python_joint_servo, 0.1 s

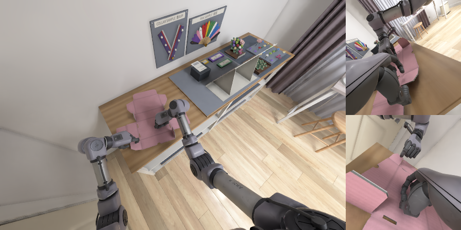R joints 29 -10 77 41 -97 -76, 543 -39 781, 2 22 -98, 2 98 22, 0, tips 16 41 106, 21 51 109, 5 44 68, -12 41 61, -27 38 55. L joints 15 4 106 51 -102 -59, 476 149 808, 3 -17 -99, -20 96 -17, 20, tips 16 -23 108, 23 -73 110, 5 -43 74, -11 -40 66, -27 -38 59. Torso joints 554. Base. Camera 223 -21 1490, 47 -16 -87, -32 -95 0
right.servo_j([0.508, -0.179, 1.343, 0.711, -1.694, -1.321])
right.gripper.move(0.000)
right.move_thumb(0.016, 0.041, 0.106)
right.move_index(0.021, 0.051, 0.109)
right.move_middle(0.005, 0.044, 0.068)
right.move_ring(-0.012, 0.041, 0.061)
right.move_little(-0.027, 0.038, 0.055)
left.servo_j([0.256, 0.072, 1.842, 0.891, -1.779, -1.032])
left.gripper.move(0.020)
left.move_thumb(0.016, -0.023, 0.108)
left.move_index(0.023, -0.073, 0.110)
left.move_middle(0.005, -0.043, 0.074)
left.move_ring(-0.011, -0.040, 0.066)
left.move_little(-0.027, -0.038, 0.059)
torso.move(0.554)
base.move(0.000, 0.000, 0.000)

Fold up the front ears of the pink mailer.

right.servo_j([0.501, -0.168, 1.305, 0.746, -1.671, -1.345])
right.move_thumb(0.016, 0.040, 0.107)
right.move_index(0.021, 0.049, 0.108)
right.move_middle(0.005, 0.044, 0.069)
right.move_ring(-0.011, 0.041, 0.061)
right.move_little(-0.027, 0.039, 0.055)
left.servo_j([0.245, 0.052, 1.799, 0.836, -1.764, -1.080])
left.gripper.move(0.023)
left.move_thumb(0.016, -0.019, 0.108)
left.move_index(0.023, -0.072, 0.110)
left.move_ring(-0.011, -0.040, 0.065)
torso.move(0.553)
